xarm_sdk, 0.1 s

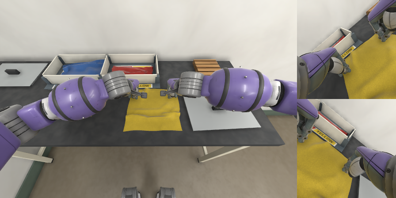R 507 -107 21, 0 0 -100, 100 6 0, 0, tips 12 47 121, 21 45 124, 4 52 125, -13 47 122. L 501 65 24, 0 0 -100, -99 14 0, 0, tips 12 -51 123, 21 -45 124, 2 -51 127, -13 -47 122. Base. Head 0 54. Camera 170 0 471, 58 0 -81, 0 -100 0
right.set_servo_cartesian([507.4, -107.2, 20.6, -180.0, 0.2, 93.4])
right.set_gripper_position(0)
right.move_thumb(11.7, 47.3, 121.0)
right.move_index(20.9, 45.1, 123.8)
right.move_middle(4.2, 52.2, 124.9)
right.move_ring(-12.7, 47.3, 122.1)
left.set_servo_cartesian([500.7, 64.9, 23.9, 180.0, 0.0, -98.0])
left.set_gripper_position(0)
left.move_thumb(11.8, -51.3, 122.7)
left.move_index(20.9, -45.1, 123.8)
left.move_middle(2.4, -51.3, 127.4)
left.move_ring(-12.5, -46.9, 121.7)
base.move(0.0, 0.0, 0.0)
head.move(0.1, 54.4)

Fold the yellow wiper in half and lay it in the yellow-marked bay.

right.set_servo_cartesian([499.4, -107.2, 35.6, -180.0, 0.2, 93.4])
right.move_thumb(19.6, 74.4, 105.2)
right.move_index(18.3, 26.7, 113.9)
right.move_middle(4.9, 42.1, 119.5)
left.set_servo_cartesian([494.8, 64.9, 37.9, 180.2, 0.0, -98.2])
left.set_gripper_position(4)
left.move_thumb(19.4, -83.1, 104.4)
left.move_index(18.9, -26.8, 113.5)
left.move_middle(5.5, -35.2, 118.4)
left.move_ring(-12.5, -46.8, 121.7)
base.move(-0.3, 0.0, 0.0)
